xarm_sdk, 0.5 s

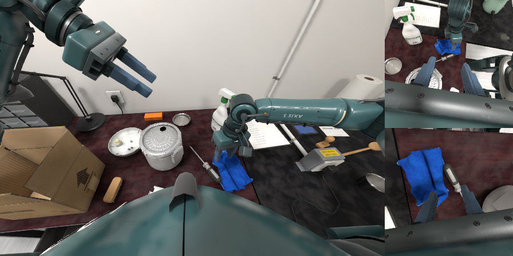R 348 -129 155, -10 8 -99, -29 95 11, 45. L 376 83 434, 1 -71 -71, -100 0 -1, 50. Base. Head -2 47. Camera 109 -4 575, 68 -3 -74, -4 -100 0
right.set_servo_cartesian([347.5, -129.2, 155.5, 173.6, -4.3, -162.7])
right.set_gripper_position(351)
left.set_servo_cartesian([376.3, 83.4, 434.3, -178.8, -44.8, -90.9])
left.set_gripper_position(387)
base.move(0.0, 0.0, 0.0)
head.move(-2.5, 47.4)

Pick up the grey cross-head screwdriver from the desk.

right.set_servo_cartesian([352.3, -107.5, 117.7, 179.8, -0.2, -146.3])
left.set_servo_cartesian([376.1, 83.6, 434.2, -178.8, -44.9, -90.9])
base.move(-0.1, 0.0, 0.0)
